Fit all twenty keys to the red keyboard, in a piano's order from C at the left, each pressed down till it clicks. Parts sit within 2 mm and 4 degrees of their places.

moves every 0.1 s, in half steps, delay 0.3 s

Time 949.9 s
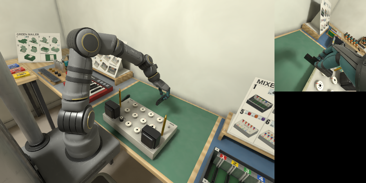C534 R540611411513598518578501437005t513533605i518550605m503550607e459532370

hold
hold
hold
hold
hold
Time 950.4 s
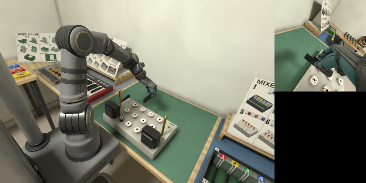C534 R526611415513598517579500438005t513533605i518550605m503550607e455530366

hold
hold
R503500500
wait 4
B500504500
B500512500
B500521500
B500530500
B500538501
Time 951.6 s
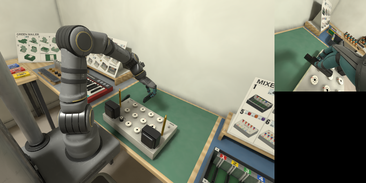C534 R526611415513598517579501438005t513533605i518550605m503550607e455530366

B500546501
B500552501
B499559500
B499564500
B500569501
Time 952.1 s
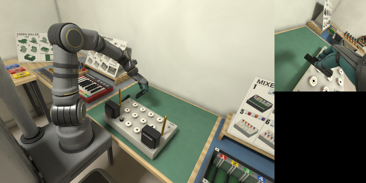C534 R516611424513598517579501438005t513533605i518550605m503550607e443530376

B500572501
B500575501
B499576501
B500576501
B500575501
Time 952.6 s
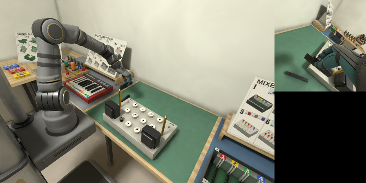C534 R488611446513598517579501439005t513533605i518550605m503550607e418530397

B500574501
B499571501
B499567500
B500562500
B500556501
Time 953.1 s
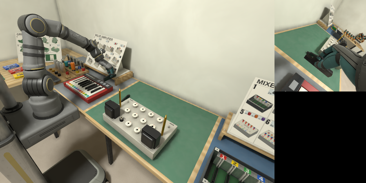C534 R459611471513598517579501439005t513533605i518550605m503550607e388530421

B500549501
B500542500
B500534500
B500526500
B500517500
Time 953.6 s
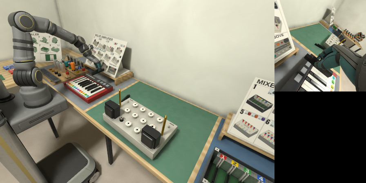C534 R434611490513598517579500439005t513533605i518550605m503550607e364530440

B500509500
hold
hold
hold
hold
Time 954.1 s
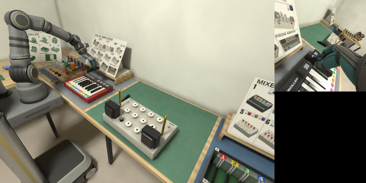C534 R425611498513598517579500439005t513533605i518550605m503550607e355530448

hold
hold
R491500501
R475500503499500498500
R437500511496500498500
R398504516
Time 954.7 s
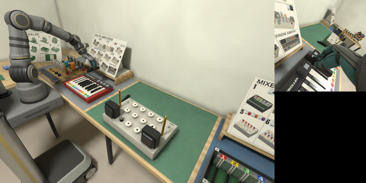C534 R425611498513598517579501439005t513533605i518550605m503550607e355530448

R369522523493500497500
R360546521493500497500
R385582518493502497500
R419604511
R457598506
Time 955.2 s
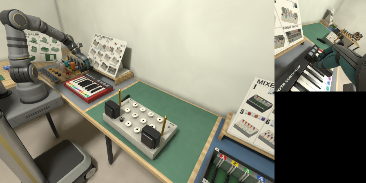C534 R410613500514598515579498439005t513533605i518550605m503550607e353529445

R481576501
R494544499
hold
hold
hold
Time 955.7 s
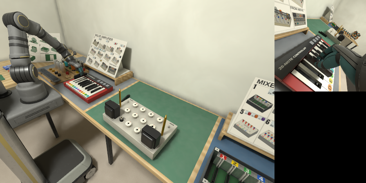C534 R397628502515598512579495438005t513533605i518550605m503550607e347533454

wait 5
R503510500
R503518500
R503526500
R503528500
R502528499
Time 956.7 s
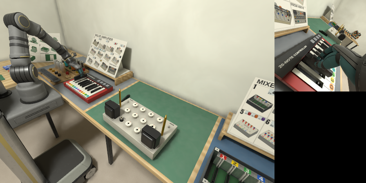C534 R397631502515598513579496438005t513533605i518550605m503550607e347534456

R502526499
R502522499
R502518499
R503514500
hold
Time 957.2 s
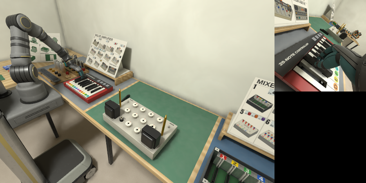C534 R397636502515598512579496438005t513533605i518550605m503550607e346536460

hold
R502502499
hold
hold
hold
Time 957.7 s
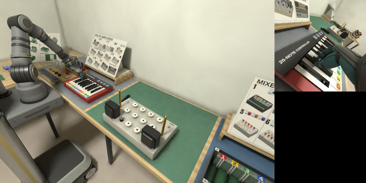C534 R397639502515598512579496438005t513533605i518550605m503550607e346537462

Rt499504498i500490496m500494497
Rt500502499i500497499m500498499
Rt500501500i500501500m500501500
Rt500501500i500503501m500503501
Rt500500499i500503500m500503500
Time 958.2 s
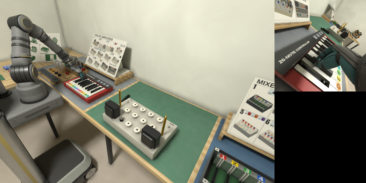C534 R397639502515598513579496438006t513530605i518549605m502550606e346537462

Rt500499499i500503500m500503500
Rt500494500i500506500m500505500
Rt500494500i500505500m501503499
Ri500501500m501501499
Ri500498500m501499499
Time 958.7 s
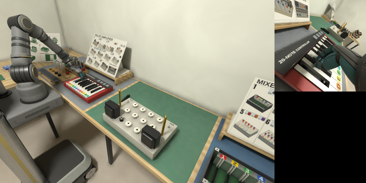C534 R397639502515598513579496438012t513529604i518553605m502554607e346537462

hold
hold
R501498502i500499500
R501484502499500506500
R500470500497502512500
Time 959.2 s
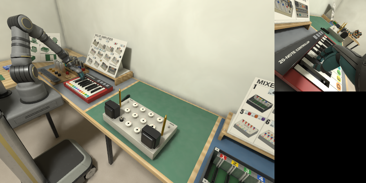C534 R397639502515598513579496438018t513524604i518555605m504555606e346537462

R494468502493502525500
R490476503491504536500
R488494504490502537500
R489506505493502532500
R493514505
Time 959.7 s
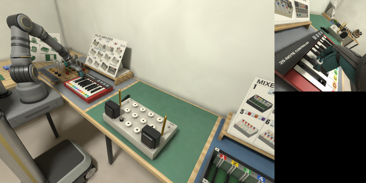C534 R396636502508599510578500438018t513524604i518554605m504555606e347536460

R497516502
R500516500
R502516499
hold
hold
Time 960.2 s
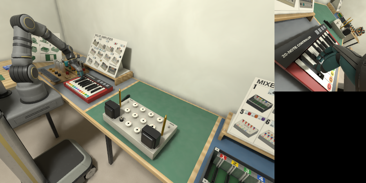C534 R394637503492599507577510437018t513524604i518554605m504555606e351536460

Ri500502501
Ri500503501
Rm499502501
hold
Ri500504501m499503501
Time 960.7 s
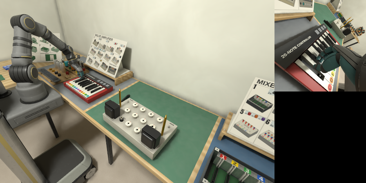C534 R394637503493599507577510437016t513524604i518553605m504553605e351536461

R500504500i500505501
R502494499500500500500
R505482497m500503501
R513470493i500505501
R533470484500498500500i500501500m501500500
R558478471499496498500i500498500
R597490450496494498500m500499500
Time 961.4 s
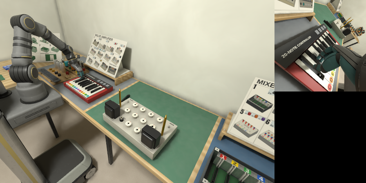C534 R394637503493600507577510437020t513524604i518556605m503556606e351536460

R633496432496492498500i500498500
R661498416498490497500
R677498407497488495500
R683498405497488495500
R686500403497488495500
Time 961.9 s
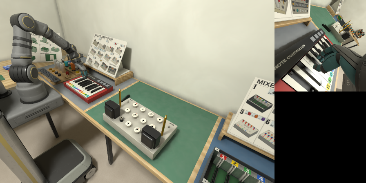C534 R406633497493600505578509439019t513524604i518556606m503556606e354534457

R688500402497488495500
R690500401497488492500
R690498401497488492500
R688498402497488492500
R682498404498488494500
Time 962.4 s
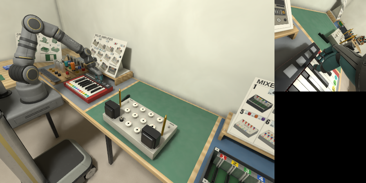C534 R440633479495600503583506444019t513524604i518556606m503556606e366537458

R670500410498488494500
R641502426
R607506443499494496500
R567518467
R537526483
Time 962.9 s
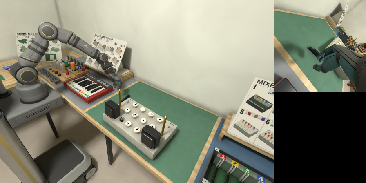C534 R472633463498600501587502450019t513524604i518556606m503556606e386545457

R515524494499498498500
hold
hold
R500502500
hold
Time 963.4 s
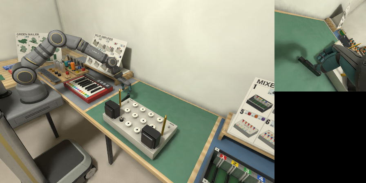C534 R489635454499600500588500453019t513524604i518556606m503556606e396552454

hold
R501518502500498500500
R502534503
R502546503
R502548503502498499500
R501540502
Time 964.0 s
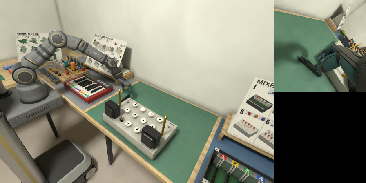C534 R490637454500600499589500454019t513524604i518556606m503556606e396553454

R500530500
hold
hold
hold
hold
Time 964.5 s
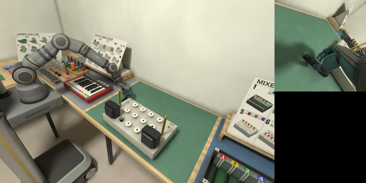C534 R490645454500600500589500455019t513524604i518556606m503556606e399557456

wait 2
Rt500505500i500494500m500494500
Rt501514499i500490498m500492500
Ri500489497m500492499
Rt501510498i500489496
Rt502515495i499488495m500494498
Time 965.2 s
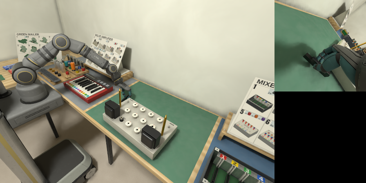C534 R490646454500600500589500455014t513526605i518553606m503553606e399558456

Rt502520492i499488495m501493498
Rt502523491i499488495
hold
Rt502524490
Rt501525489
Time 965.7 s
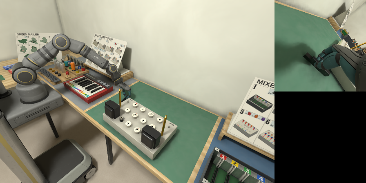C534 R490646454500600500589500455005t513531605i518548605m503549606e399557456

hold
hold
R500484500
R497464502
R481424511500502500500
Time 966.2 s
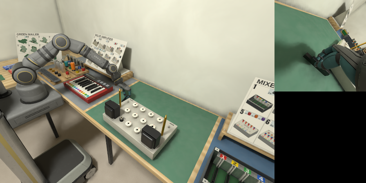C534 R490646454500600500589500455005t513532605i519549605m504550607e399557456

R458394523
R417396545500506500500
R377420566501508502500
R341456584500512503500e383430515
R320480595500514503500
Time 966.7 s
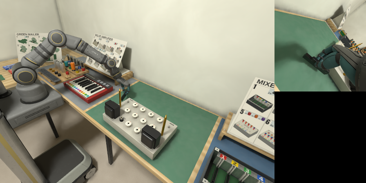C534 R488638455500600500589500455005t512532605i519549605m504551607e395552455

R309494600498514501500
R304498601498514501500
R303500602498514501500
R303500602500514503500
R302500605500514503500
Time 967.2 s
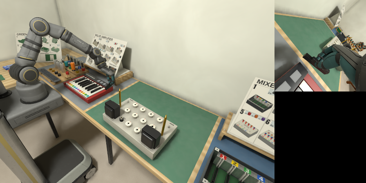C534 R460627470500600500586500449005t512532605i519549605m504551607e374539458

R304500604500514503500
R307500602500514500500
R315500596500514500500
R342502581500512500500
R376504564500510503500
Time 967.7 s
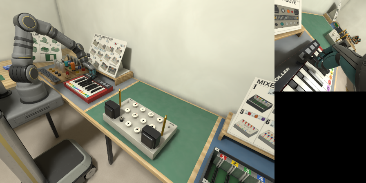C534 R419627492500600500580501441005t512532605i519549605m504551607e357534456

R420516540
R456526521
R483524510
R495516503
hold
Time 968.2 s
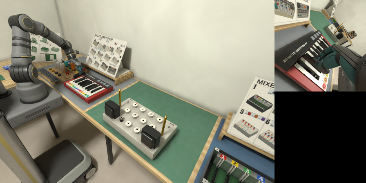C534 R393628506500600500576500435005t512532605i519549605m504551607e349536460

R502502499
hold
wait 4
R501506502494508499500
R500512503489516498500
R501518504487518499500
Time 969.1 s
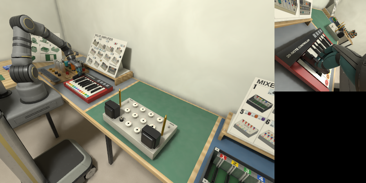C534 R392631506499600500576501435005t512532605i519549605m504551607e348537462

R501522504487516499500
R501526502
R503526500496506501500
R502526499
R502522499
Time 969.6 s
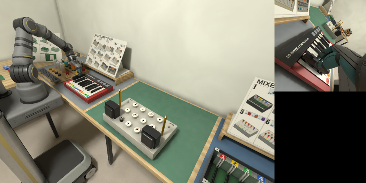C534 R391633507499600495571497430005t512532605i519549605m504551607e348541467

R502516499
R502510499
hold
hold
hold
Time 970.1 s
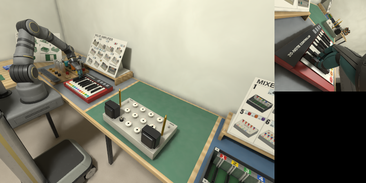C534 R391638507499600493569495428005t512532605i519549605m504551607e348544470

hold
hold
Rt500503499i499494498m500496499
Rt499500500i500499500m500499500
Rt500499500i500501500m500501500
Ri500502500m500502500
